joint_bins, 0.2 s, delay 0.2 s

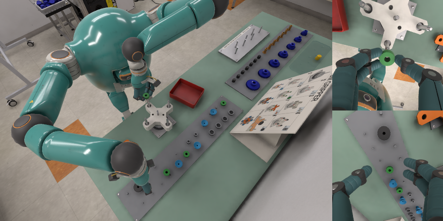R joints 121 58 -76 74 -80 96 57, 610 -190 150, 0 1 -100, -97 24 0, 54, tips 0 -36 145, 12 35 146, -12 35 146. L joints 147 45 -86 118 -61 78 30, 339 -18 174, 1 -1 -100, 36 -93 1, 20, tips 0 20 145, 12 -17 147, -12 -17 147. Torso joints 374. Base. Camera 745 -158 756, -43 25 -87, 57 82 -5

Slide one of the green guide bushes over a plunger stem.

127 128 127 127 126 126 133 111 128 128 128 128 128 128 128 128 128 128 128 128 128 128 128 129 11 128 128 128 128 128 128 128 128 128 128 128 128 128
